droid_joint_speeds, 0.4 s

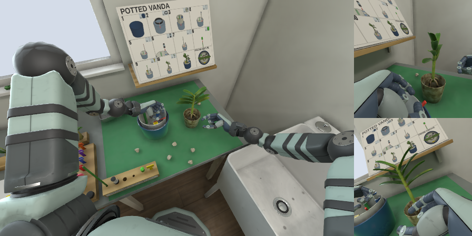R joints 99 23 22 86 -53 -7 2, 530 -4 930, -29 92 -27, 96 30 0, 16, tips 12 19 104, 12 59 106, 6 36 62, -8 34 55. L joints 126 22 -19 106 -61 3 -11, 511 187 946, -3 -74 -67, -99 11 -7, 8, tips 14 -25 90, 15 -54 91, 5 -36 62, -8 -33 55. Torso joints 718. Base. Head 15 51. Camera 129 20 1445, 60 16 -78, 25 -97 0

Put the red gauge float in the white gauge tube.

[0.00, 0.00, 0.00, 0.00, 0.00, 0.00, 0.00, 0.81, 0.000, 0.000, 0.000, 0.000, 0.000, 0.000, 0.000, 0.000, 0.000, 0.000, 0.000, 0.000, -0.07, -0.01, 0.04, -0.03, -0.01, 0.00, -0.03, 0.90, 0.000, 0.000, 0.000, 0.000, 0.000, 0.000, 0.000, 0.000, 0.000, 0.000, 0.000, 0.000, 0.000, 0.000, 0.000, 0.000, 0.00, 0.00]
